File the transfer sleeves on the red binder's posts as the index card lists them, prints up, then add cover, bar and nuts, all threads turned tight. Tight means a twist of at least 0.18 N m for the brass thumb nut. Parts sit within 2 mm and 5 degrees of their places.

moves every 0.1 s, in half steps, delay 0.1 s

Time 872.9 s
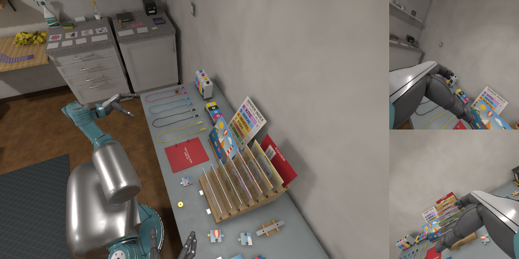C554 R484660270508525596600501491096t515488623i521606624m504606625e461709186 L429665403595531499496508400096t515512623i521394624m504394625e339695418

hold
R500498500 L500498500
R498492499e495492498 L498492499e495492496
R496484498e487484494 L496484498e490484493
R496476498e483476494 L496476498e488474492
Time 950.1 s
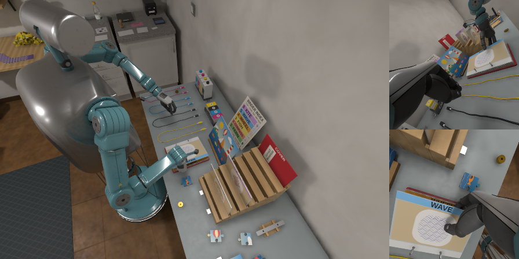C554 R485745375503565576497576435027t515526624i521568625m504569625e427692310 L463727448532593481420537547000t514461624i522452625m504451625e374658499

R520484456494498499500m500499501
R522452457493496497500
R523424460491492491500
R528416453490482484500e524466452
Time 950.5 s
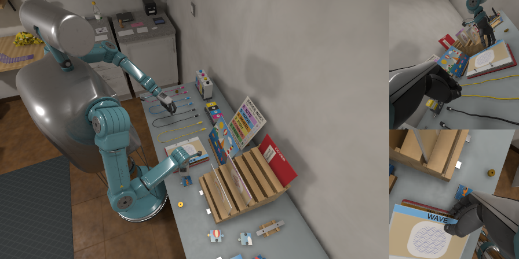C554 R489738366502570571500571430026t515526624i521568625m504567626e430689305 L463727448532593481420537547000t514461624i522452625m504451625e374658499

R534424443490474478500e519456443
R540432441492472474500e512452444
R541436444494472473500e505454450
R542440446493472473500e500456456
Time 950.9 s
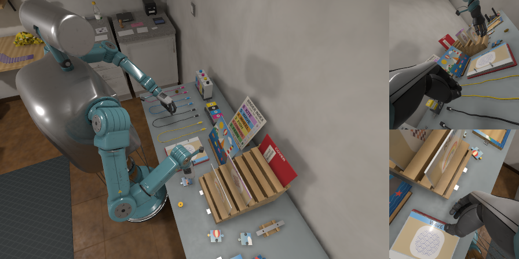C554 R496723354502574567523565427026t515526624i521568625m504567626e433679293 L463727447532593481420537547000t514461624i522452625m504451625e374658499

R541444448492472474500e498458462
R541446453492472474500
R540450455492472474500
R541454457493472473500
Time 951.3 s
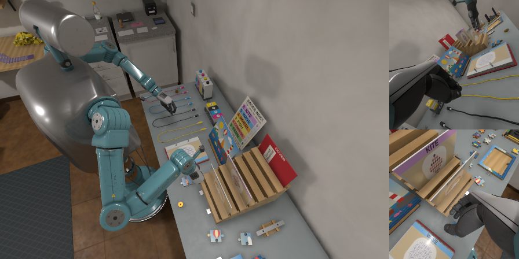C554 R505711343503578563549554432026t515526624i521568625m504567626e433671286 L463727448532593481420537547000t514461624i522452625m504451625e374657499

R542456460493474473500
R542460464493474473500
R541462468490472474500
R542466471490472474500e494500499
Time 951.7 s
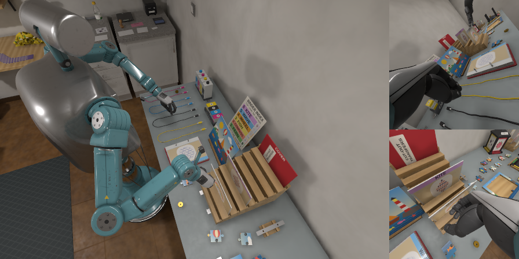C554 R514702335506580559571538441026t515526624i521568625m504567626e431667283 L463727448532593481420537547000t514461624i522452625m504451625e374657499

R543470473493472473500e496508505 Li500498500
R544472476493472473500e499502502
R543474478493474473500
R543478482492474474500
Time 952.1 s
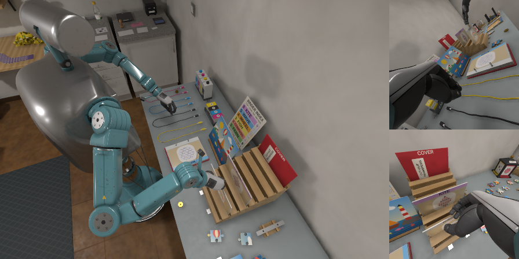C554 R523696329510583556588519456026t515526624i521568625m504567626e431667283 L463727448532593481420537547000t514461624i522452625m504451625e374657499

R542482486492472474500
R543484489491472472500
R544488491491472472500
R545490494492472474500
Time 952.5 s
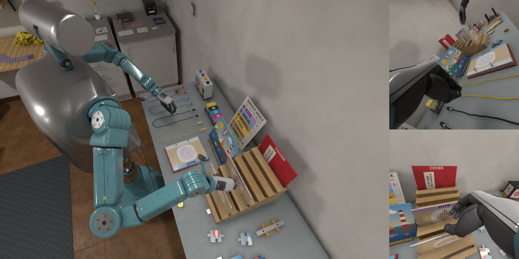C554 R532692326515584553597499474026t515526624i521568625m504567626e434665282 L463727448532593481420537547000t514461624i521452625m504451625e374657499

R544492496492472474500
R544494496493472473500
R545494498493472473500
R545494498493474473500
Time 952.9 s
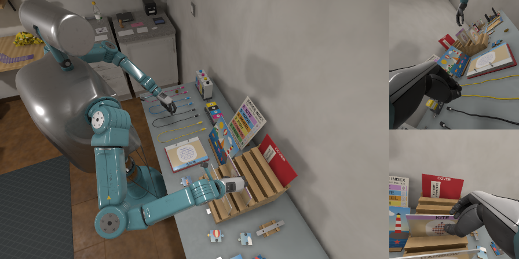C554 R542691325520583552598480495026t515526624i521568625m504567626e440663282 L463727448532593481420537547000t514461624i521452625m504451625e374657499

R543496497492474474500
R535510496492478479500
R525526498494484484500
R513522499498490490500
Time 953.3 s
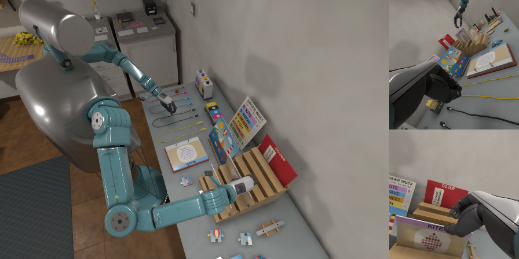C554 R550691325525582551593464513026t515526624i521568625m504567626e446665284 L463727448532593481420537547000t514461624i521452625m504451625e374657499

R503512499
R498504499498500499500
hold
hold
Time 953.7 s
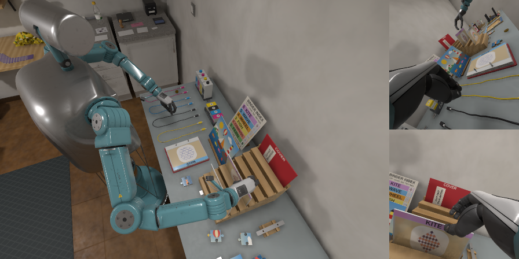C554 R551694325526582551591462516026t515526624i521568625m504567626e447667285 L463727448532593481420537547000t514461624i521452625m504451625e374657499

hold
R500520500t500505500i500496500m500494500
R498538499
R498544499i500496500m500494500
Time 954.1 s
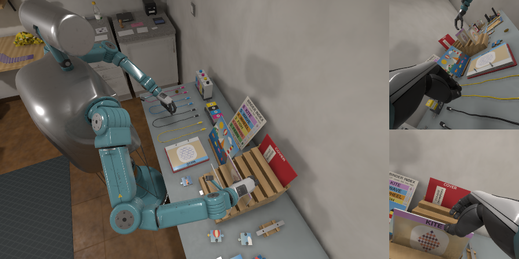C554 R551696325526582551591462516021t516529624i521566625m504564626e446668286 L463727448532593481420537547000t514461624i521452625m504451625e374657499

R500538500t500504500i500496500m500494500
R500526500t500504500i500496500m500494500e501506503
R500518500t499504500i500496500m500494499e501500498
Rt499504500i500495500m500494499
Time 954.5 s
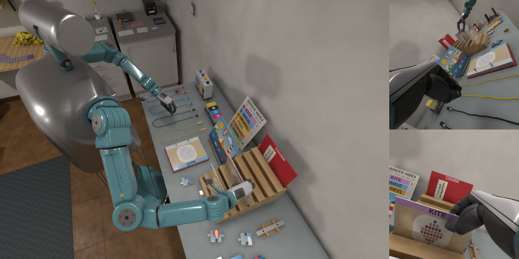C554 R551703325526582551591462516010t516534624i521561625m504557626e446671288 L463727448532593481420537547000t514461624i521452625m504451625e374658499

Rt500504500i500495500m500495500
Rt500504500i500495500 Li500497500
Rt500499500i500495500m500501500
Rt500499500i500495500m500501499
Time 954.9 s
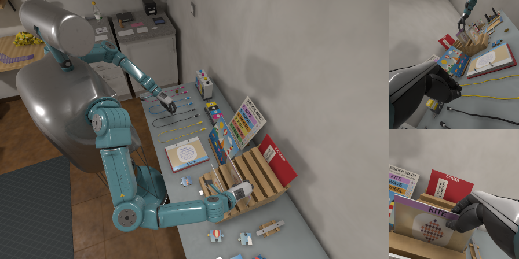C554 R551704325526582551591462516003t515536625i521555625m504553626e446671288 L463727448532593481420537547000t514461624i521452625m504451625e374658499

Rt501508497i499497498m500496498
Rt502521493i499490495m501491497
R500494500498500504500t504531486i498484491m501488495
R503480499496496509500t504531486i498482491m501488494
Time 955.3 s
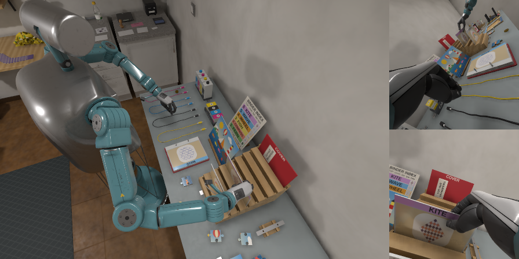C554 R551704325525582551591462516000t515539624i521552625m504552626e447670287 L463727448532593481420537547000t514461624i521452625m504451625e374658499

R504462500495492515500m501487493
R504452500494490519500
R504442502493490521500i496483491
R503434503494492519500t502530485m496487493
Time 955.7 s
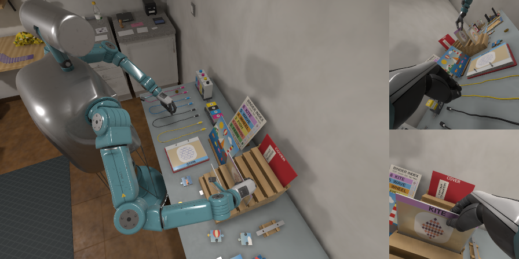C554 R551696324513587548594473522000t517539624i523551624m509552625e453660283 L463727448532593481420537547000t514461624i521452625m504451625e374658499

R501420507495494515500
R500404511496494509500
R496392514
R496390514498498504500e523476502
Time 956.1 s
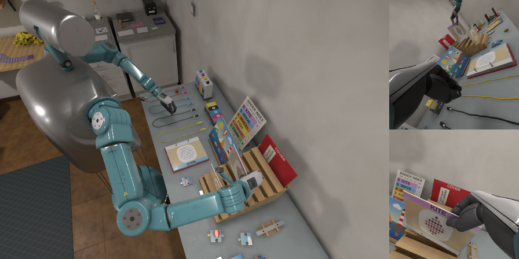C554 R551678326503589546595483527000t516539624i521551624m508551625e458651281 L463727448532593481420537547000t514461624i521452625m504451625e374658499

R491394516501502507500e526480505
R484400521503506512500e525472503
R473430525505512518500
R463474529509518524500
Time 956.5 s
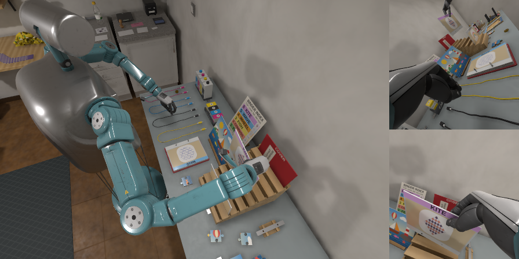C554 R548657330498589546596489524000t516539624i521551624m508550625e463646281 L464727448532593481420537547000t514461624i521452625m504451625e374658499

R457514531512522527500
R456536529514522528500e479532502
R457546527514522528500
R456548529514524528500t503530485i498484492m497487492
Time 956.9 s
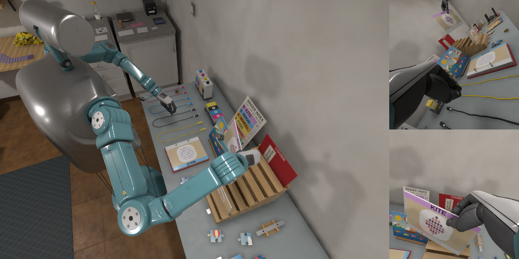C554 R539660336490583554599506509000t516539624i521551624m508550625e459651281 L463727448532593481420537547000t514461624i521452625m504451625e374657499

R456550529512524527500
R456550529512524527500
R457550527514524528500i497485493m499489494
R455550526514524528500
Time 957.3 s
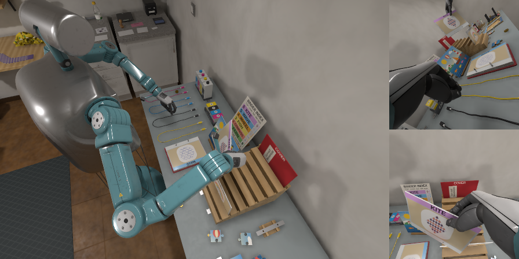C554 R530670343485575564596526493000t516539624i523551624m505550625e453655280 L463727448532593481420537547000t514461624i521452625m504451625e374657499

R455552528512524527500
R455552528512524527500t504530485i499482491m500490495 Li501498500
R455554528514524528500
R455554528514524528500m502492496e473514501
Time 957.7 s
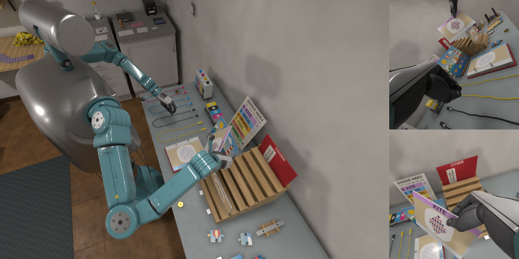C554 R520680349483566573587545480000t516539624i520552625m502549624e446659281 L463727448532593481420537547000t514461624i521452625m504451625e374657499

R455554528512522527500e474512499 Li500497500
R455556528512522527500 Li500497500
R455558528512524527500t503530485i499483491m500490494
R455556528514524528500
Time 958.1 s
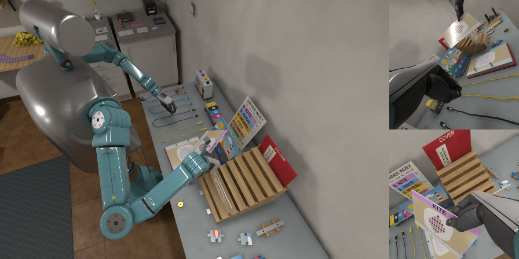C554 R511692355484555582572564471000t517539624i521552625m506549625e440663281 L463727448532593481420537547000t514461624i521452625m504451625e374658499

R455558528514524528500
R455560528512524527500
R455560528512524527500
R454560530512524527500
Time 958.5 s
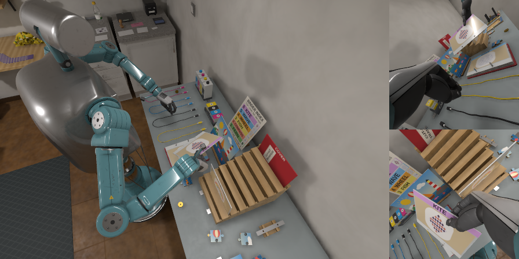C554 R501704362489544589552579467000t517539624i520552624m505549624e433669284 L463727448532593481420537547000t514461624i521452625m504451625e374658499

R452560529512524527500
R452560529512524527500
R453562527512522527500t501530485i499483492
R452562529512522527500
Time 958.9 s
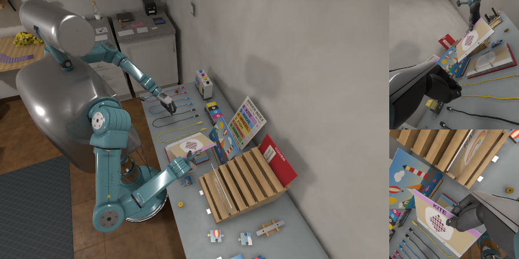C554 R492716368498535594529590468000t517539624i520552624m505549624e424675290 L463727448532593481420537547000t514461624i521452625m504451625e374658499

R458562525511520525500
R470564517508516517500
R484552510504508511500
R494528504i498484493
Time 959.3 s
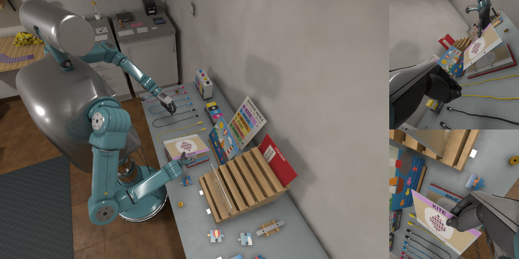C554 R484729373505528596511595472000t516539624i522552624m505549624e418680296 L463727448532593481420537547000t514461624i521452625m504451625e374658499

hold
hold
Ri500482491
R500500500 Li501498500
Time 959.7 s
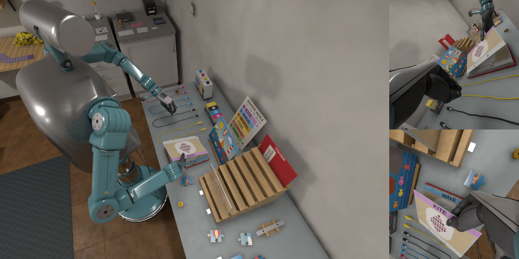C554 R484731373505528596509595472000t516539624i519552625m505549624e418681296 L463727448532593481420537547000t514461624i521452625m504451625e374658499

hold
R500500500501502498500
R500504500503502493500
R501510498505500489500
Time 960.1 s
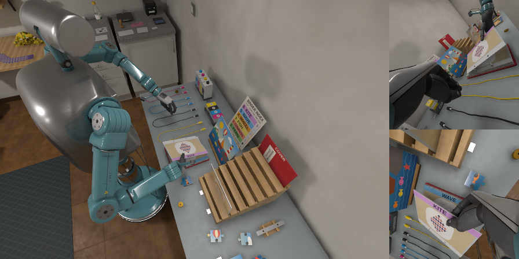C554 R484731373506528596510595472000t516539624i519552625m505549624e417681296 L463727448532593481420537547000t514461624i522452625m504451625e374658499

R499514497508500486500
R499514497509502484500
R498514499510502483500
R500514500508502482500t501530485m500491495
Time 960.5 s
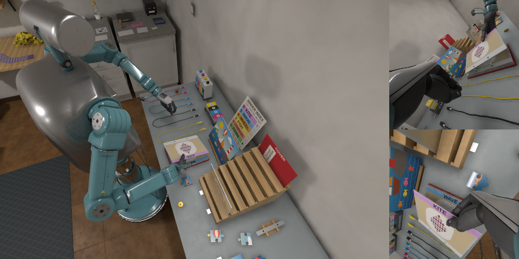C554 R484734373509521597520595477000t516539624i519552625m505549624e412681297 L463727448532593481420537547000t514461624i522452625m504451625e374658499

R500514500507502484500
R498512499508502486500
R498508499e497496497
R500504500502500496500 Li500498500
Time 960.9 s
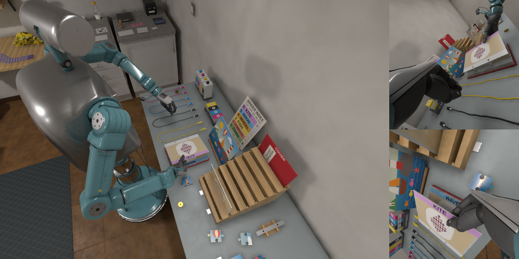C554 R484736373512515598530594482000t515539624i519552625m505549624e410680298 L463727448532593481420537547000t514461624i522452625m504451625e374658499

R502502501501500498500
R500500500
hold
Rt500530484
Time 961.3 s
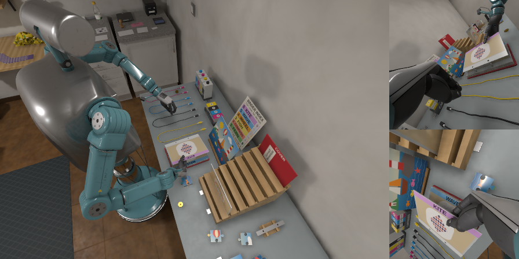C554 R484737373512514598531593483000t515539624i519552625m505549624e410680298 L463727448532593481420537547000t514461624i522452625m504451625e374658499

hold
R500504500
R502512501502500501500
R501516503501500503500
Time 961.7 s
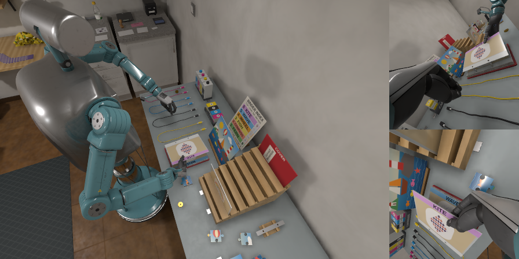C554 R484737373512514598531593483000t515539624i519552624m505549624e410681298 L463727448532593481420537547000t514461624i522452625m504451625e374658499

R499516502
R499512502496500498500
R499508502493500497500
R499504502493500497500
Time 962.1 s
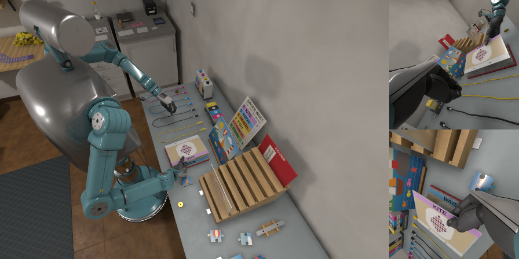C554 R484740373512515598531593482000t515539624i519552624m505549624e410682299 L463727448532593481420537547000t514461624i522452625m504451625e374658499

R499504502
R499502502498500499500
hold
hold
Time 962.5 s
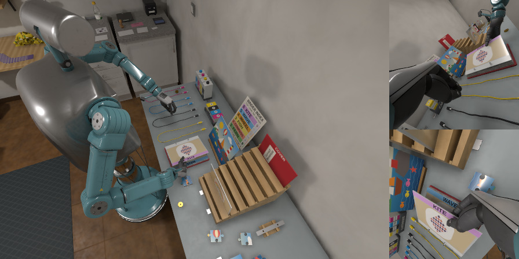C554 R484741373512518598532592479000t515539624i519552624m505549624e410682300 L463727448532593481420537547000t514461624i522452625m504451625e374658499

hold
Rt499516494i501491496m500496498
Rt501500500i500499500m500499500
Rt500499500i500501500m500501500
R500500500499500502500t500499500i499502500m500502500
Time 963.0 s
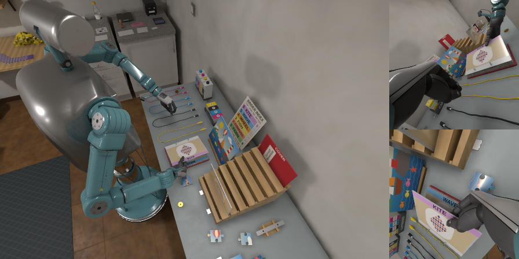C554 R484741374512518598532592479000t515537625i519553625m504550625e410682300 L463727448532593481420537547000t514461624i522452625m504451625e374658499

R501498503494500508500t499499500i499502500m500503500
R503496503489500515500t499498500i499503500m500503500
R502494505486502522500t500493500i500509500m500513501 Li500497500
R502494505482502525500t500490499i501512500m500514500
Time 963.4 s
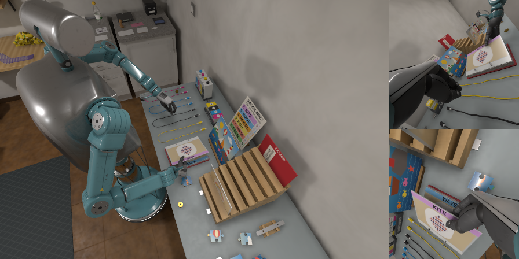C554 R484741374511524596525593474005t515535625i518556625m504554625e412683301 L463727448532593481420537547000t514461624i522452625m504451625e374658499

R504494506481502527500t500492499i502510500m500512500
R504494506481502527500t500496500i501507500
R504494506480502526500i502504501
R504496506479502523500i501501501
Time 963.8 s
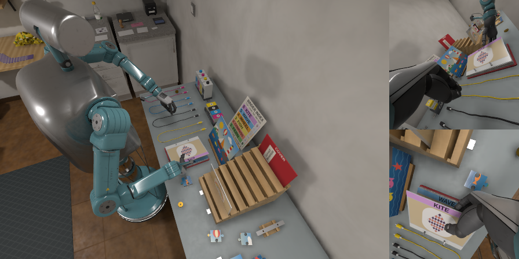C554 R484740375507539592507592461026t515526624i520568625m504568625e419686302 L463727448532593481420537547000t514461624i521452625m504451625e374658499

R503504508476500515500i501499500m500499500
R501512507470500508500
R501516507468500503500
R503514503469500501500
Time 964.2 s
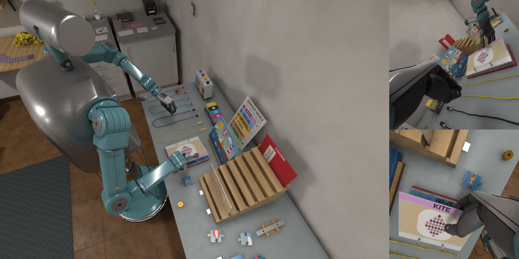C554 R485742376503556583497583444026t515526624i521568625m504568625e427690306 L463727448532593481420537547000t514461624i521452625m504451625e374658499

R509510484478500501500
R517502466487500501500
R518482460491498500500
R519458463492498499500
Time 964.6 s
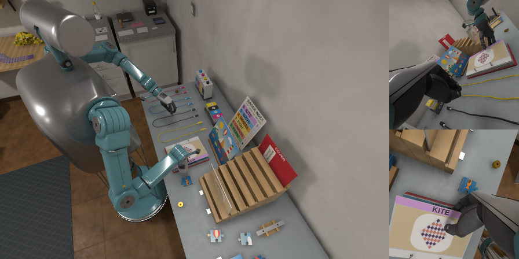C554 R487744371503568574497574432026t515526624i521568625m504567625e432690306 L463727448532593481420537547000t514461624i521452625m504451625e374658499

R528424473491490491500e533476471
R538398484490482482500e553472471
R551388490491474476500
R556390492492470474500
